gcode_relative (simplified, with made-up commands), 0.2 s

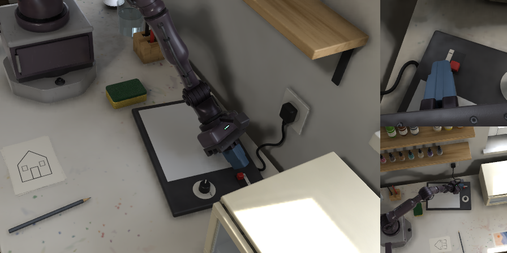R 518 278 46, 71 29 -64, 37 -93 0, 0. Camera 1007 -190 781, -60 40 -70, 47 88 9

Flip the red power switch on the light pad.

G91 G1 X10.3 Y-1.6 Z-2.7
